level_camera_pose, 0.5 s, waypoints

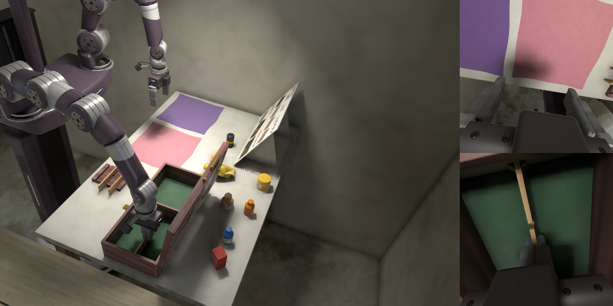R -173 1024 712, 1 100 0, 94 0 -35, 5. L -217 849 1303, 1 100 0, -36 0 -93, 94. Base. Camera 1060, 7 66 75, 99 -11 0
R457756428501600500594500465005 L446712576501600500464500407094 B500500500

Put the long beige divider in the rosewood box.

R457757428501600500594499465030 L446712576500600500465500406094
